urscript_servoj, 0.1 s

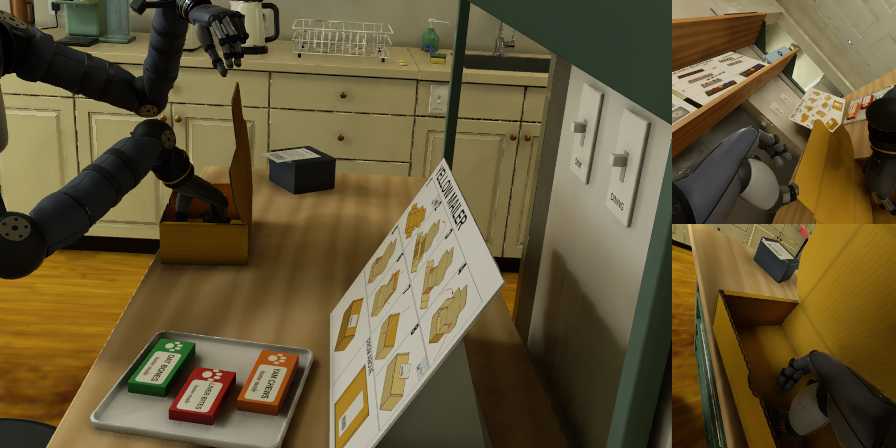R joints 49 26 -58 107 43 -78 24, 512 -19 878, -4 -3 -100, 76 64 -5, 30, tips 15 24 124, 24 69 125, 6 68 125, -10 40 66, -21 39 59. L joints 58 33 -22 116 67 -78 1, 544 100 1178, 40 -32 -86, -51 70 -50, 30, tips 15 -24 125, 24 -70 126, 7 -69 126, -10 -40 66, -21 -39 60. Torso joints 678. Base. Camera 752 -1356 1425, 1 94 -35, 100 1 5
servoj([0.8598, 0.4509, -1.0111, 1.8667, 0.7503, -1.3563, 0.4173]) # right
rq_move(176) # right
set_thumb([0.015, 0.024, 0.124]) # right
set_index([0.024, 0.069, 0.125]) # right
set_middle([0.006, 0.068, 0.125]) # right
set_ring([-0.010, 0.040, 0.066]) # right
set_little([-0.021, 0.039, 0.059]) # right
servoj([1.0163, 0.5739, -0.3758, 2.0268, 1.1653, -1.3561, 0.0261]) # left
rq_move(174) # left
set_thumb([0.015, -0.024, 0.125]) # left
set_index([0.024, -0.070, 0.126]) # left
set_middle([0.007, -0.069, 0.126]) # left
set_ring([-0.010, -0.040, 0.066]) # left
set_little([-0.021, -0.039, 0.060]) # left
set_torso([0.678])
set_base([0.000, 0.000, 0.0000])

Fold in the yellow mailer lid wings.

servoj([0.8341, 0.4511, -1.0244, 1.8395, 0.7329, -1.3231, 0.4047]) # right
rq_move(174) # right
set_index([0.024, 0.070, 0.125]) # right
set_middle([0.006, 0.070, 0.125]) # right
set_little([-0.021, 0.039, 0.060]) # right
servoj([1.0156, 0.5712, -0.3783, 2.0146, 1.1660, -1.3522, 0.0171]) # left
rq_move(175) # left
set_index([0.024, -0.070, 0.125]) # left
set_middle([0.007, -0.069, 0.125]) # left
set_ring([-0.011, -0.040, 0.066]) # left
set_base([0.000, 0.000, -0.0002])
